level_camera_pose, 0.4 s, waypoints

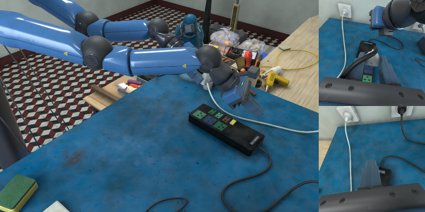R 296 530 644, 71 67 -20, -37 13 -92, 0. L 145 492 779, 66 44 -61, -68 0 -73, 34. Camera 928, 1 62 78, 100 -1 0
R574632411571567480463513408000 L536623445566544439432500427034

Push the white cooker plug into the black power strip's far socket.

R574641411571567480463513408000 L536632445565544439432500427000
